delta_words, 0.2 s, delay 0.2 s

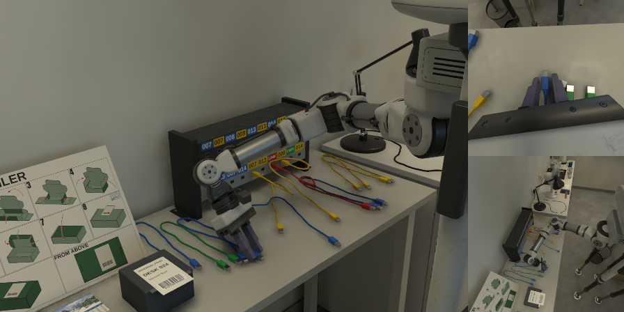R 25 678 1042, 48 82 -31, -55 0 -83, 24. Camera 1457, -1 38 93, 100 3 0

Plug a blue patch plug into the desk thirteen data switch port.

R up 15
